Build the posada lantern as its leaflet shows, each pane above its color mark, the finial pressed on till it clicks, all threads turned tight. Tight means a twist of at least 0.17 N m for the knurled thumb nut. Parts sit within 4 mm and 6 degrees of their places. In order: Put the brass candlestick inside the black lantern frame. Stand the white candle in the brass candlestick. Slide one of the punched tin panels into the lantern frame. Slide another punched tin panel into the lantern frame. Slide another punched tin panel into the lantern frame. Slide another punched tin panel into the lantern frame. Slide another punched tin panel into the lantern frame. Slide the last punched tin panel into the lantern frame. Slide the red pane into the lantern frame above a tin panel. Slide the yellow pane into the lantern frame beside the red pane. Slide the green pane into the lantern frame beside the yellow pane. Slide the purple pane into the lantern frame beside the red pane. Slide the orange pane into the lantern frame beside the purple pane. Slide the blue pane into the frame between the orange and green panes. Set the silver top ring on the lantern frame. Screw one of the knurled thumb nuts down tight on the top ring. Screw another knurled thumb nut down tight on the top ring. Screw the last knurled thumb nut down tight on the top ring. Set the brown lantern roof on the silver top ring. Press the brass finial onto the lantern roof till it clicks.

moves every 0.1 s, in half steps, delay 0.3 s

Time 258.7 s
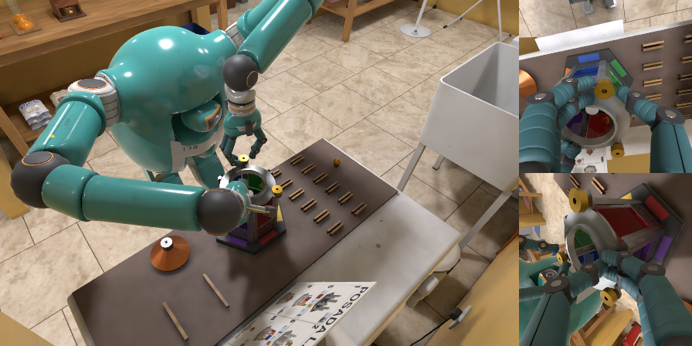C548 R495653365512574566487568427000t500495645i512503646m488504645e415607341 L495649398500600499590500543023t500520646i512481647m488480646e537567456

L502500499500520500500t500500499m500505500
L502502499500536500500t500495498i500505498m500502499
L502502499501568502500t500490497i500509498m500504498
L500500500501598502500t500488496i500510497m500505497e520526491
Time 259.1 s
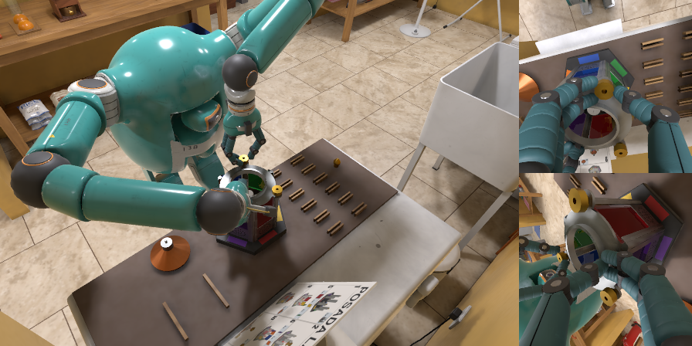C548 R495653365512574566487568427000t500495645i512503646m488504645e415607341 L495649398500600499593500537017t500518646i512483647m488485647e538568456

L499500498500612500500t500490497
L499500498500616500500i500510497m500506498
L499500498500616500500t500489496m500507498
L499500498500616500500t500487495i500511496m500508497
